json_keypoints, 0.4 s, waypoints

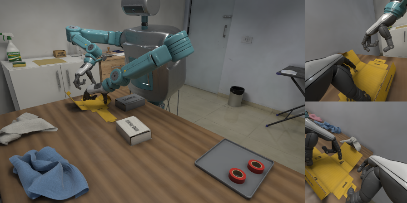R 479 -92 58, 3 26 -97, 100 -1 3, 36, tips 15 12 112, 15 81 113, 6 44 75. L 506 31 32, -16 -45 -88, -76 62 -18, 59, tips 15 4 124, 15 -97 125, 6 -43 74. Base. Camera 948 803 408, -69 -60 -40, -67 74 3
{"right": {"points": [476.1, -123.2, 174.4, 451.6, -92.2, 57.7, 507.2, -92.6, 59.2], "thumb": [14.9, 11.9, 111.7], "index": [14.8, 81.3, 112.6], "middle": [5.9, 43.9, 74.5]}, "left": {"points": [525.4, 85.2, 137.6, 476.1, 56.0, 25.0, 536.7, 6.5, 39.3], "thumb": [15.0, 4.1, 124.2], "index": [15.2, -97.4, 125.2], "middle": [6.3, -43.5, 74.2]}, "base": [0.0, 0.0, 0.000]}

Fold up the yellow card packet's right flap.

{"right": {"points": [480.1, -152.7, 152.2, 457.0, -111.9, 38.3, 512.0, -120.3, 37.7], "thumb": [14.8, 11.9, 111.7], "index": [14.8, 81.3, 112.7], "middle": [5.9, 43.7, 75.3]}, "left": {"points": [508.5, 60.2, 147.4, 473.9, 53.9, 26.0, 518.9, -9.5, 42.5], "thumb": [15.3, 4.2, 124.2], "index": [15.2, -97.5, 125.9], "middle": [6.3, -43.5, 74.5]}, "base": [0.0, -0.1, 0.000]}
